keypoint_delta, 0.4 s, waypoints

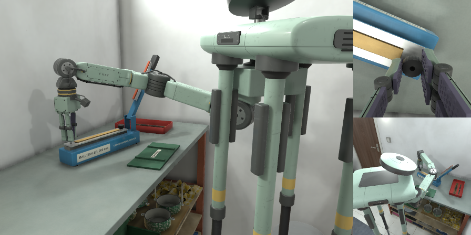R -391 324 1032, 0 100 0, -25 0 -97, 24. Base. Camera 436, 0 24 97, 100 -1 0

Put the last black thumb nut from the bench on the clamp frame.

R499510499500500493505501511 B500500500
